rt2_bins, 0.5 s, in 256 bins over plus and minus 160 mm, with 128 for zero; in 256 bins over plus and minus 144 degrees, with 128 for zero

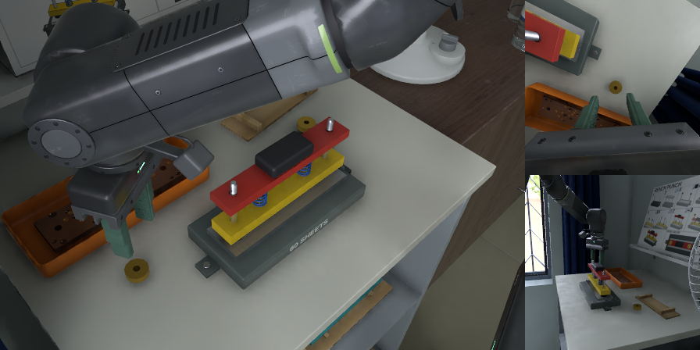R 580 229 88, 0 0 -100, -26 97 0, 44. Camera 273 478 576, 34 -59 -73, -85 -53 3

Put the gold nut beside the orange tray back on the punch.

0 131 132 103 128 128 139 153
